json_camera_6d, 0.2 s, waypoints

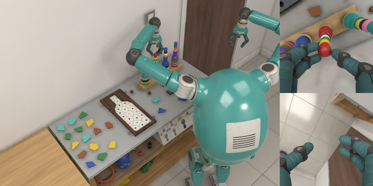R 648 -323 1931, 4 70 72, -94 -22 26, 45, tips 0 -32 145, 12 30 146, -12 31 146. L 99 -265 1932, 4 69 72, -98 17 -11, 19, tips 0 17 146, 12 -21 147, -12 -16 146. Base. Camera 1434, -4 -70 -71
{"right": {"position": [0.648, -0.323, 1.931], "rotation": [-0.334, 0.684, -0.648, -0.942, -0.215, 0.258], "gripper": 0.045, "thumb": [0.000, -0.032, 0.145], "index": [0.012, 0.030, 0.146], "middle": [-0.012, 0.031, 0.146]}, "left": {"position": [0.099, -0.265, 1.932], "rotation": [0.203, 0.700, -0.684, -0.978, 0.173, -0.113], "gripper": 0.019, "thumb": [0.000, 0.017, 0.146], "index": [0.012, -0.021, 0.147], "middle": [-0.012, -0.016, 0.146]}, "base": [0.000, 0.000, 0.000]}

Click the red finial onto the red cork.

{"right": {"position": [0.648, -0.323, 1.931], "rotation": [-0.334, 0.684, -0.648, -0.942, -0.215, 0.258], "gripper": 0.046, "thumb": [0.000, -0.032, 0.145], "index": [0.012, 0.031, 0.146], "middle": [-0.012, 0.030, 0.146]}, "left": {"position": [0.101, -0.276, 1.912], "rotation": [0.203, 0.701, -0.684, -0.978, 0.173, -0.113], "gripper": 0.024, "thumb": [0.000, 0.020, 0.146], "index": [0.012, -0.025, 0.147], "middle": [-0.012, -0.020, 0.146]}, "base": [0.000, 0.000, 0.000]}
